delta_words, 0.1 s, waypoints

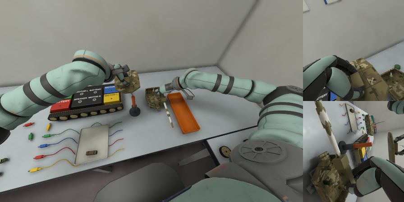R 84 430 397, -12 86 50, -97 0 -24, 12, tips 13 27 104, 18 52 105, 4 52 105. L -93 309 355, 42 89 20, 28 8 -96, 33, tips 11 -16 104, 19 -61 105, 3 -62 105. Base. Head -22 43. Camera 1321, 5 79 61, 100 -6 0

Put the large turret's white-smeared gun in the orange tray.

R right 50 away 10 tipaway 0 close 12t503522491i499487495m500492497 L right 1 tipaway 0 close 14t503478494i499515497m500508498 B500500500 E501498
